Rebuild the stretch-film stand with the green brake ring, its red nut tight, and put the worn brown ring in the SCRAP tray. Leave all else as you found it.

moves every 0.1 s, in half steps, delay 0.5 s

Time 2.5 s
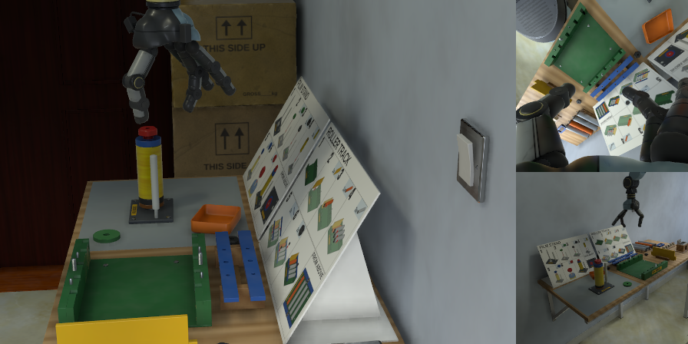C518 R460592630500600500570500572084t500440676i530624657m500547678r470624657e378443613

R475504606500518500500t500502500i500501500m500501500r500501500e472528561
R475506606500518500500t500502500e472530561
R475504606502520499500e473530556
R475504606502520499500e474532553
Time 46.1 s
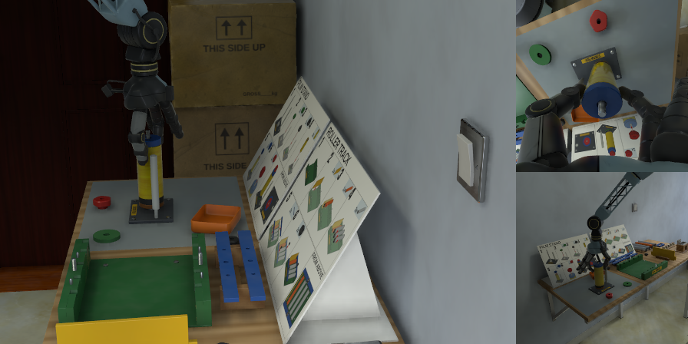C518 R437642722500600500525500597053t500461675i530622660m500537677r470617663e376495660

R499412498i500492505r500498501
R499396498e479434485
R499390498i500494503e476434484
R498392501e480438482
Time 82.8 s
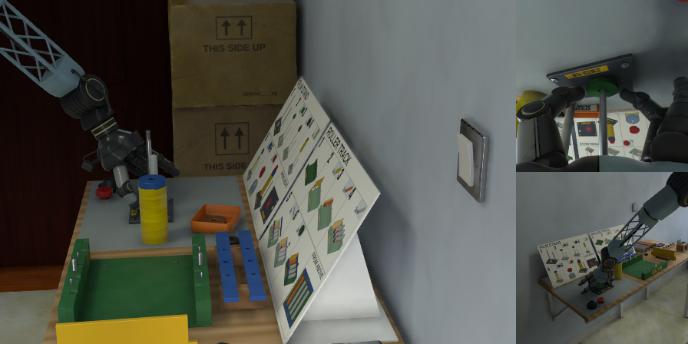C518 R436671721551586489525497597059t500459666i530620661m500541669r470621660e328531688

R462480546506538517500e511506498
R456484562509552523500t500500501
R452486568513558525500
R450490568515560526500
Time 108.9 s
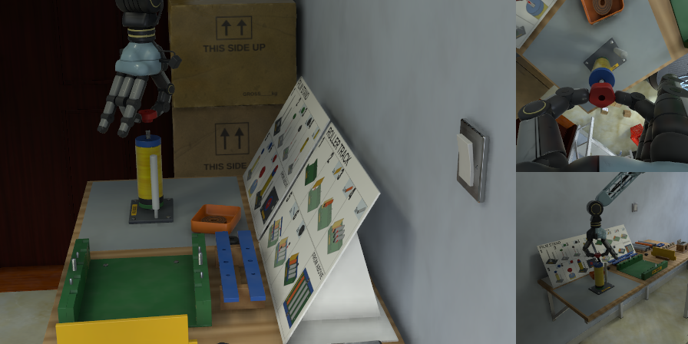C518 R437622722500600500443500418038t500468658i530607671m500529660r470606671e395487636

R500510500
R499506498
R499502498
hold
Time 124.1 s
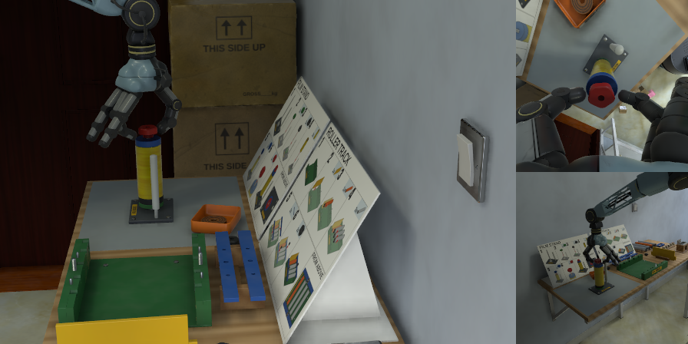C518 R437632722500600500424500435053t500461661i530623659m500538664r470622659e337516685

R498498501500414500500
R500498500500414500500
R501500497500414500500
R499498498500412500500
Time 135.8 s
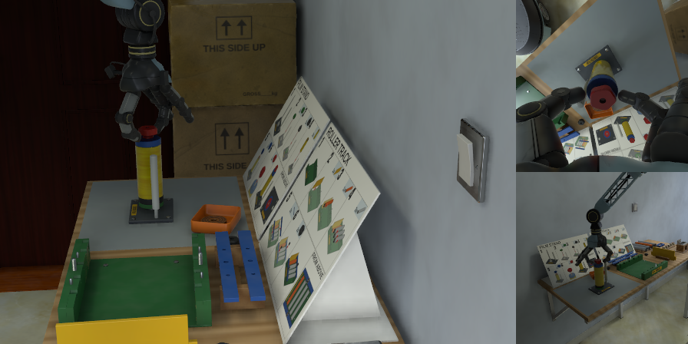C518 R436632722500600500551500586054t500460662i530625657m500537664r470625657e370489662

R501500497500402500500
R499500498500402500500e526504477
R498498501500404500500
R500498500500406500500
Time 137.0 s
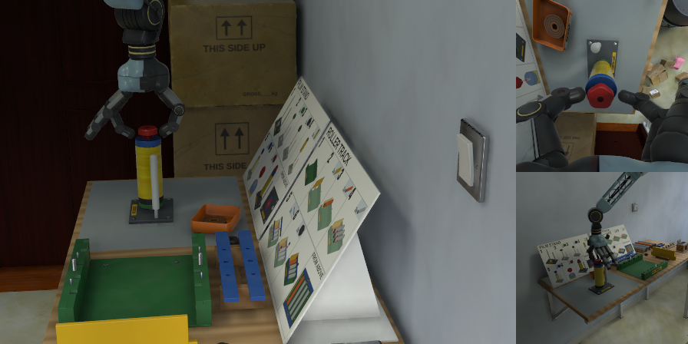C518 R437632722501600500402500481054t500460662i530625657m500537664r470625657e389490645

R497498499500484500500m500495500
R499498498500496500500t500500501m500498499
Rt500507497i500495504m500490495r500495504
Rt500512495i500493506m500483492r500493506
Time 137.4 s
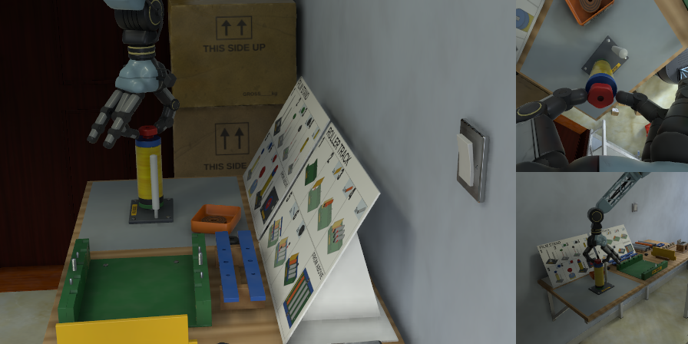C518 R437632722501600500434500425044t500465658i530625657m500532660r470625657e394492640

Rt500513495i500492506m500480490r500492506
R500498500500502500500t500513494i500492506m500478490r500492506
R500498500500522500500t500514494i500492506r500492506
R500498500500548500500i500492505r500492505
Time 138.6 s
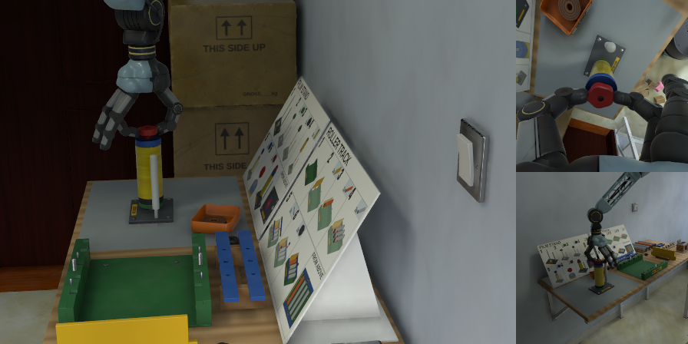C518 R436632722500600500411500455037t500467658i530606670m500527659r470606670e392492642

R499498494500598500500e468494529
R496498493500598500500
R496496493500598500500
R496498493500598500500
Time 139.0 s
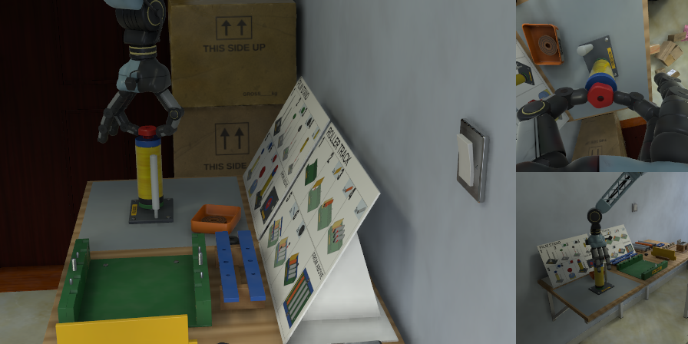C518 R437632722500600500405500533037t500467658i530596675m500527659r470597675e386490648

R494498494499598498500
R494496494499598498500
R492498495500598500500e462500530
R492498495500598500500
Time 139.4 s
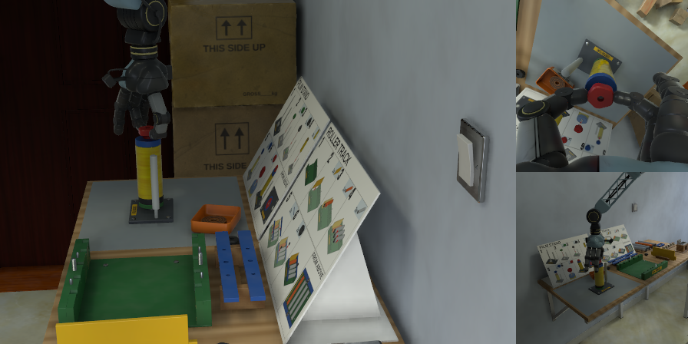C518 R437632722499600500452500588037t500467658i530595676m500527659r470595676e380489653

R491496496500596500500
R492498498500594500500
R492498498500594500500
R490496499500594500500
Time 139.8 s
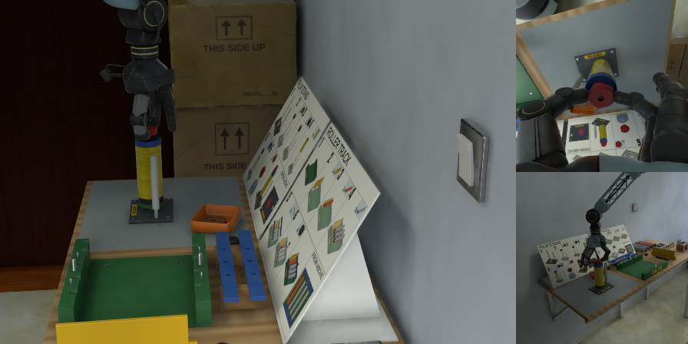C518 R438632722500600500524500597037t500467658i530595676m500527660r470595676e375489658

R491498501500594500500
R491498501500594500500e463510527
R492496502500594500500e463512527
R492496502500592500500e464514526
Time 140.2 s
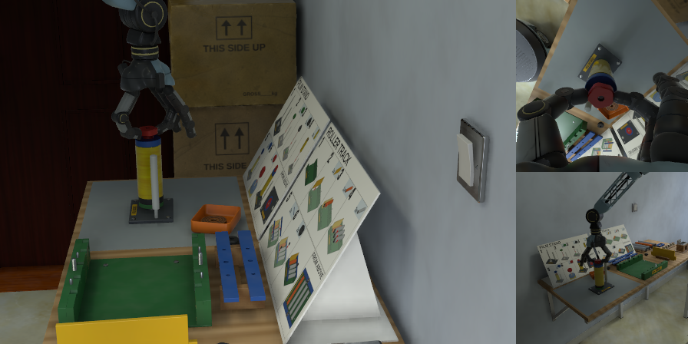C518 R438632722499600500582500557037t500467658i530595676m500527660r470595676e368490664

R493498504500590500500
R493498504500590500500
R495496503500590500500
R496496505500590500500
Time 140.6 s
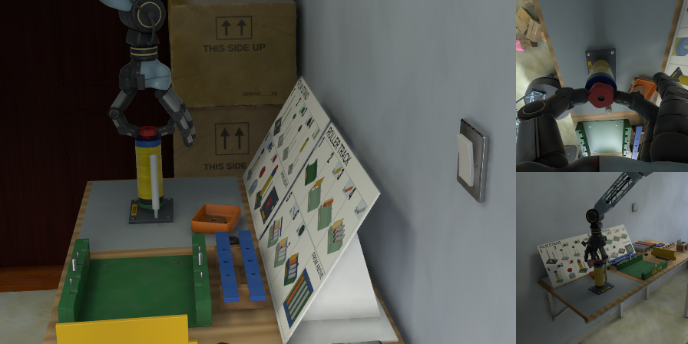C518 R437633721500600501599500489037t500468658i530595676m500527660r470595676e362492669

R496496505500588500500
R498496504500588500500e472522519
R498496504500588500500
R498498504502586499500
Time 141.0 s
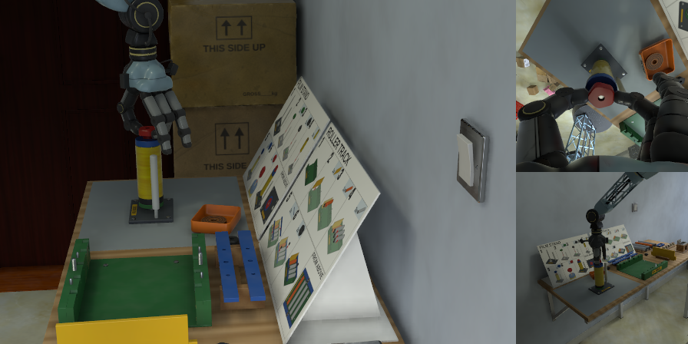C518 R437633721500600500570500428036t500468658i530595676m500527660r470595676e356496673

R498498501502588499500t500509496m500482492e464530522
R498498501500590500500t500503499m500493498e450558533
R498498501500592500500t500500499m500500501e438582537
R498498501502582499500t500500499m500501500e446578530
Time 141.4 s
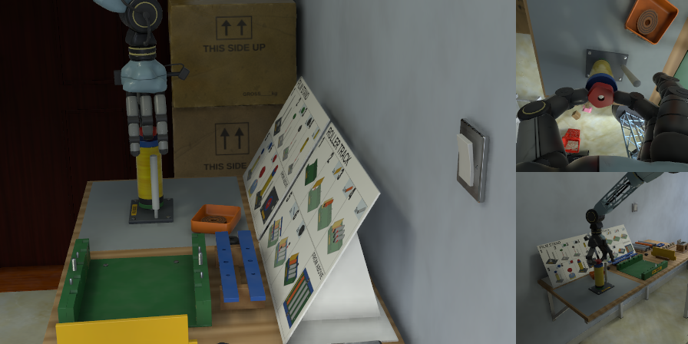C518 R436633721500600500510500400036t500468658i530595676m500527660r470595676e351499677

R498498501502560499500t500500499
R501498497500534500500t500500499m500501499
R502500496500514500500t500498500m500503500
R501500497t500494504i500510495m500508502r500510495
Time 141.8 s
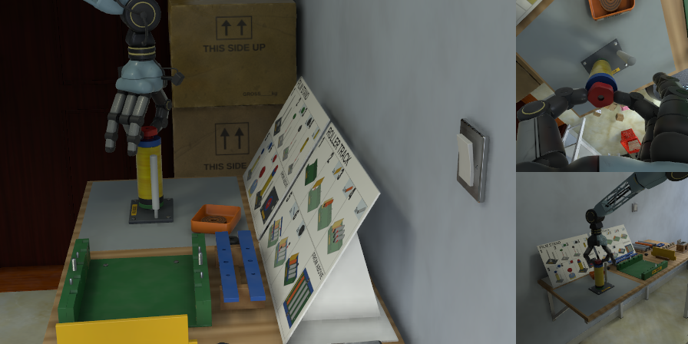C518 R436633721500600500446500416038t500467659i530595676m500528660r470595676e343507682

Rt500493505i500517491m500508504r500519490
Rt500496503i500517490m500505503r500523486
Rt500500499i500516490r500515490
R501500497500494500500t500502499i500513491
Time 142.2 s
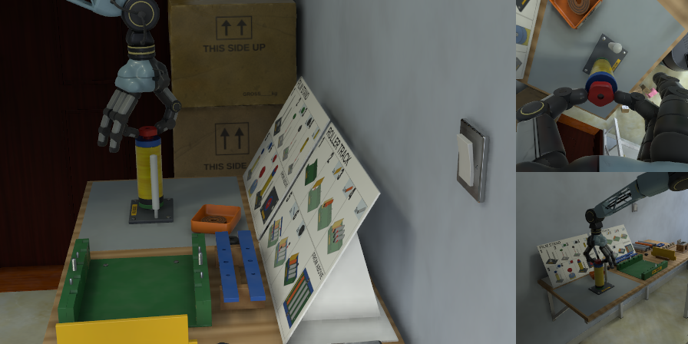C518 R436632722500600500418500443041t500465658i530595676m500529660r470595676e336517686

R499500498500482500500i500510492r500505496
R501500497500458500500r500505496e515478493
R501500497500430500500i500503497r500505495e539440479
R501498497500412500500t500499500i500505496r500504496e563416465
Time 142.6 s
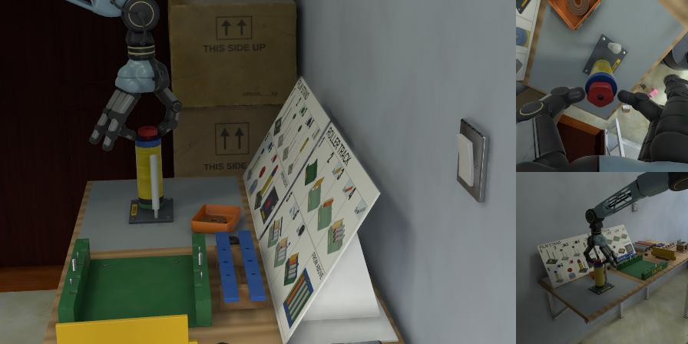C518 R436632722500600500418500443054t500460662i530611667m500537664r470615665e336517686

R502496499500408500500r500505496e571416455
R499496503500410500500i500503497r500505496e554442462
R499496503500412500500
R498498501499412498500
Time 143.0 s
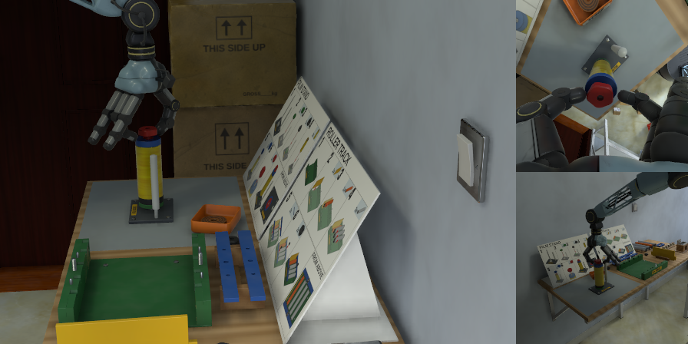C518 R436633721500600500433500426052t500462661i530621661m500537664r470621660e337515685

R499498498500410500500t500501499m500499499
R501498497500410500500t500505497m500496497r500501499
R501500497498410501500m500495497
R500500500500418500500
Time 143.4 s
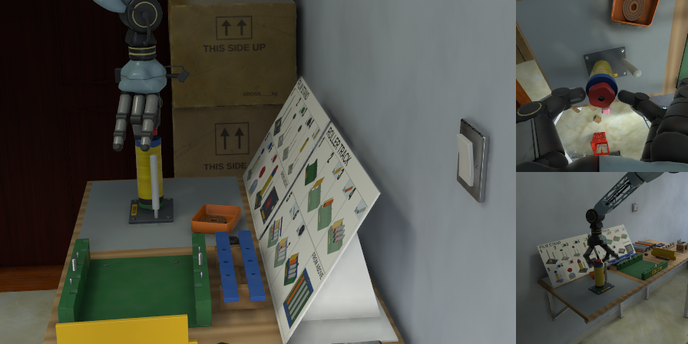C518 R437633721500600500486500401053t500461661i530625657m500537664r470624658e350499677

R500498500500444500500t500502499m500497499
R499498498500472500500m500499499
R497500499500490500500t500501500
Rt500502500
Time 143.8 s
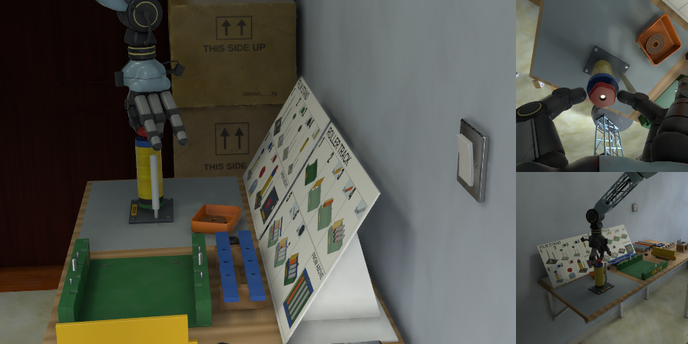C518 R436632722500600500559500419048t500463660i530625657m500534662r470623658e356495673

Rt500506500
Rt500506500
hold
R500498500500508500500t500501499i500499501m500494498r500501499
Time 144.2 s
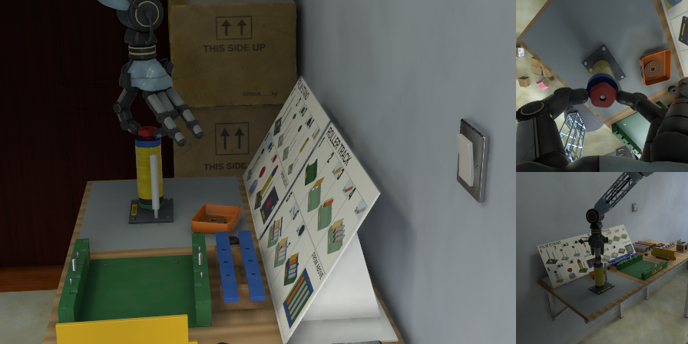C518 R436632722500600500584500446043t500466658i530625657m500532660r470623659e360493670

R502498499500534500500t500505497i500493506m500485495r500498502
R500500500500562500500t500510495m500478491r500494505e480514517
R499500498500580500500t500512495i500492506r500491507
R499498498500588500500t500513495i500492506m500479491r500491507
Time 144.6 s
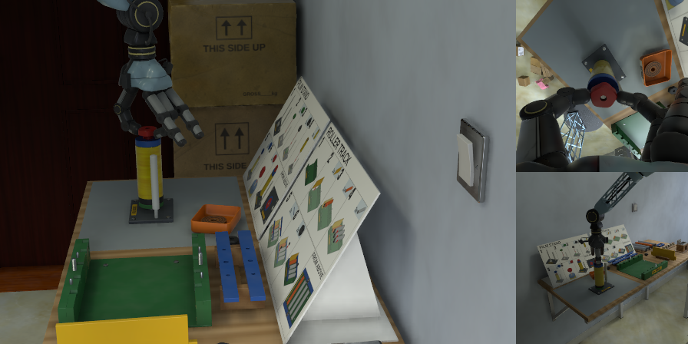C518 R436632722500600500584500446040t500470658i530625657m500533660r470623659e360493670

R499498498502590499500i500492506r500494504
R499498498502590499500i500492505r500497502e472518519
R499498498500588500500t500513494i500492505
R499498498500588500500i500492505
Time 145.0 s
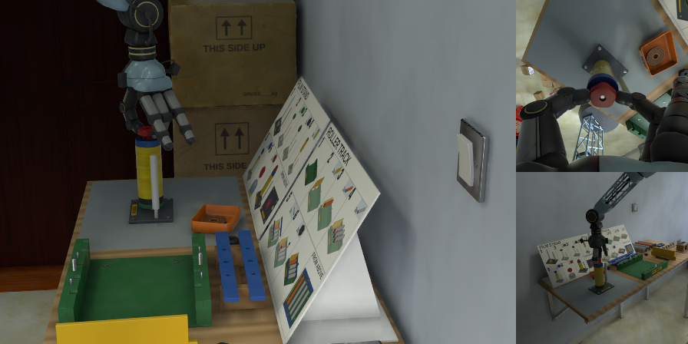C518 R436633722500600500563500422036t500470657i530619662m500530659r470618663e358494672

R501498497500588500500i500492505
R504498495500586500500i500492505m500481492r500502499
R506500494500584500500e481518511
R512498488500572500500e485518509
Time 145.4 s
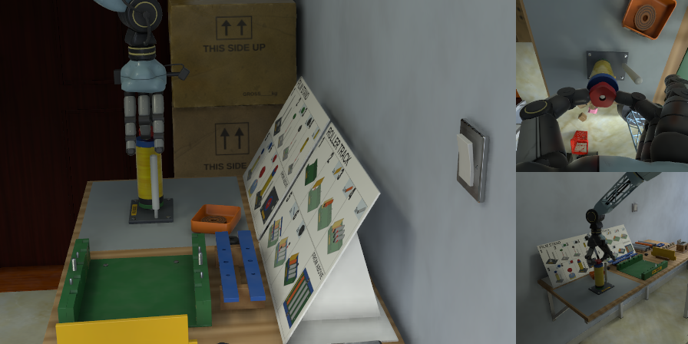C518 R436633722500600500509500400036t500470658i530610668m500530659r470607671e352498676

R514498485500554500500
R513498483500534500500i500500499
hold
R511498479
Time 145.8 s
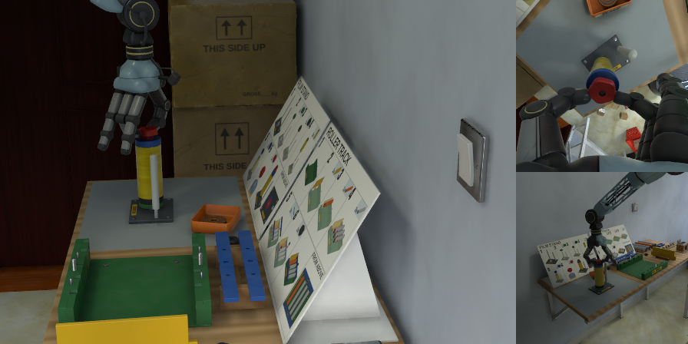C518 R434633723500600500442500419032t500471657i530600675m500526658r470607671e348501679

Ri500497501
Rt500510496i500497501m500486494
R507498481502500499500t500505498i500499500m500493497
R504498488502498499500t500499500i500502499m500499500
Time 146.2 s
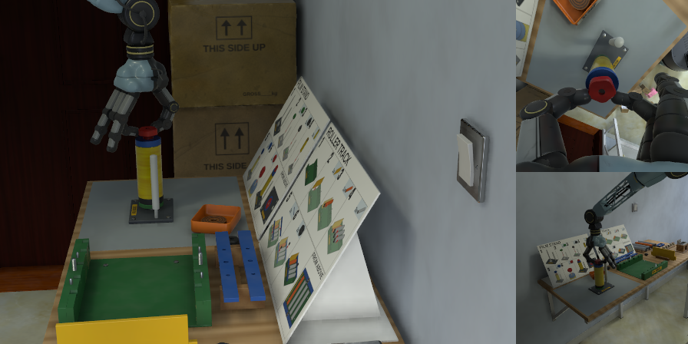C518 R435633724500600499418500442030t500472657i530597676m500525658r470608671e344505681

R504498488500498500500m500501500
R505496490501498502500
R505496490501496502500t500500499
R505494492500492500500t500500499m500501500
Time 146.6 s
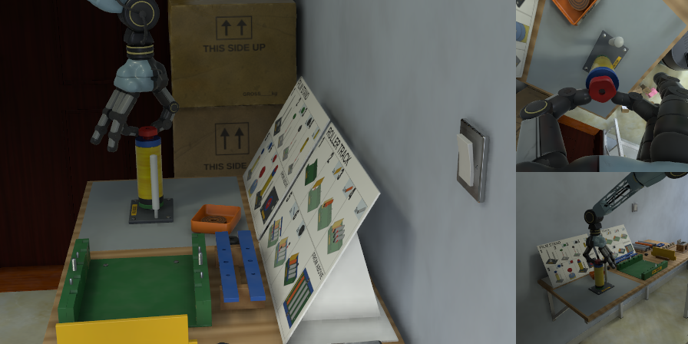C518 R435633724500600499418500442030t500472657i530595676m500525658r470608671e344504681

R502478496500480500500t500497500i500505498m500505500r500503498
R500456496502464499500t500493504i500514492m500510505r500509494
R488432484502446499500t500490507i500516490m500514509r500508494
R474418472500432500500t500494506i500516489m500508508
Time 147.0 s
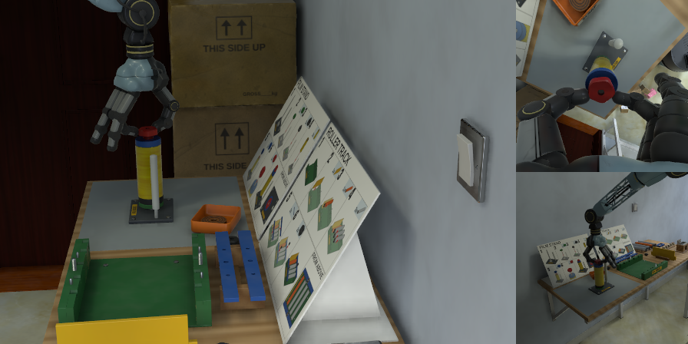C518 R435632723500600500419500441036t500468658i530597675m500527659r470608671e344504681

R460414461498430501500i500512492r500505496e467398476
R452420452498434501500i500508494r500505496
R457434451498444501500i500507495m500499500
R465448461498456501500r500505496
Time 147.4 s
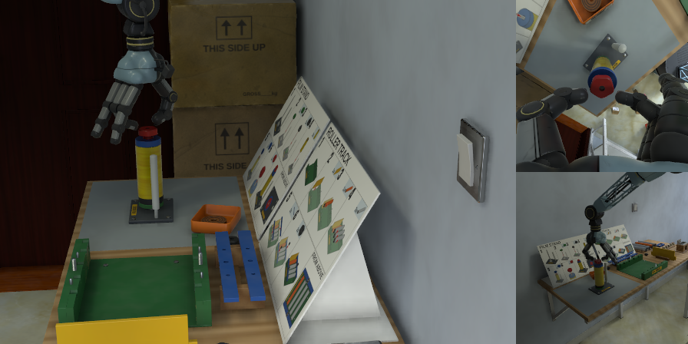C518 R435626722501600500433500426047t500464660i530606670m500534662r470612667e345500680

R476466472498470501500t500499500r500505496
R486478485498482501500r500505496
R490488492498490501500r500505496
R495494496498494501500r500505495
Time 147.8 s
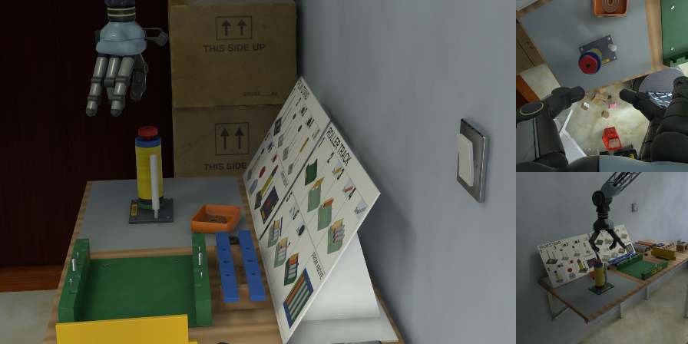C518 R426609714501600501477501403058t500459666i530620660m500540668r470615665e339478674

R496498498r500505496
R499498498r500505496
hold
Rr500502498
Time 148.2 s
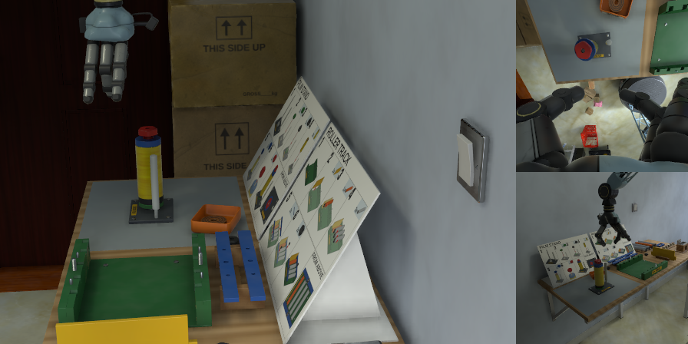C518 R422602709501600501497501400058t500458666i530624657m500540668r470620662e336466669

hold
hold
hold
hold
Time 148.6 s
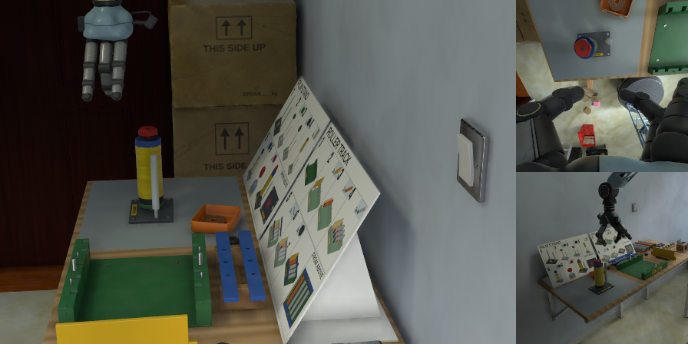C518 R421601709500600500499500400059t500458666i530624657m500540668r470623658e335465669

hold
hold
hold
hold
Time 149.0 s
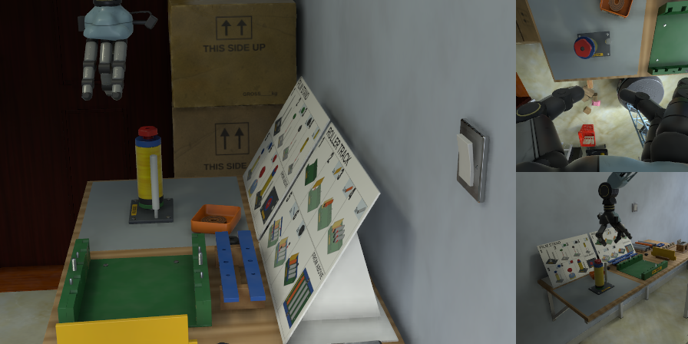C518 R421601709500600500499500400059t500458666i530624657m500540668r470624657e335465669

hold
hold
hold
hold
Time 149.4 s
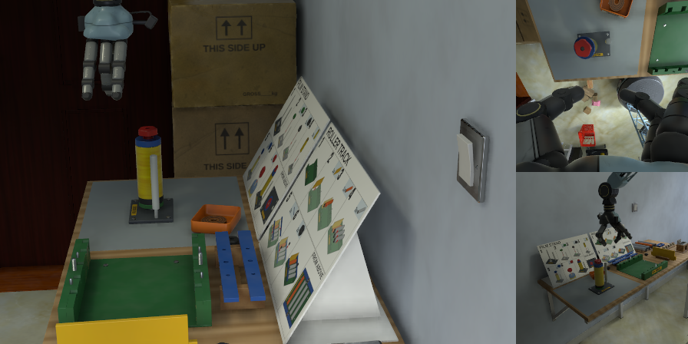C518 R421601709500600500499500400059t500458666i530624657m500540668r470624657e335465669

done
